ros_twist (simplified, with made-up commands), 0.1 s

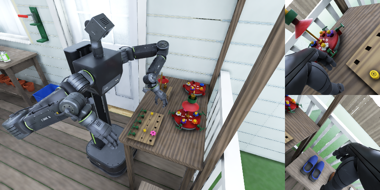R 402 -380 248, -1 0 -100, 99 17 -1, 81, tips 13 -10 103, 18 89 104, 3 90 105, -11 90 102, -24 88 86. L 445 107 71, 1 1 -100, -100 4 -1, 40, tips 13 -13 105, 20 -66 106, 5 -66 105, -8 -33 55, -18 -33 50. Base. Camera 711 -630 774, -38 68 -62, 88 48 0

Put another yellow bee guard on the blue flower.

right_twist: {linear: {x: 0.000, y: 0.000, z: 0.000}, angular: {x: 0.00, y: 0.00, z: 0.00}}
right_gripper: {position: 0.081}
right_thumb: {thumb_x: 0.000, thumb_y: 0.000, thumb_z: 0.000}
right_index: {index_x: 0.000, index_y: 0.000, index_z: 0.000}
right_middle: {middle_x: 0.000, middle_y: 0.000, middle_z: 0.000}
right_ring: {ring_x: 0.000, ring_y: 0.000, ring_z: 0.000}
right_little: {little_x: 0.000, little_y: 0.000, little_z: 0.000}
left_twist: {linear: {x: -0.059, y: -0.136, z: -0.029}, angular: {x: -0.02, y: -0.10, z: -0.29}}
left_gripper: {position: 0.040}
left_thumb: {thumb_x: 0.000, thumb_y: 0.000, thumb_z: 0.000}
left_index: {index_x: 0.000, index_y: 0.000, index_z: 0.000}
left_middle: {middle_x: 0.000, middle_y: 0.000, middle_z: 0.000}
left_ring: {ring_x: 0.000, ring_y: 0.000, ring_z: 0.000}
left_little: {little_x: 0.000, little_y: 0.000, little_z: 0.000}
cmd_vel: {linear: {x: 0.000, y: 0.000}, angular: {z: 0.00}}
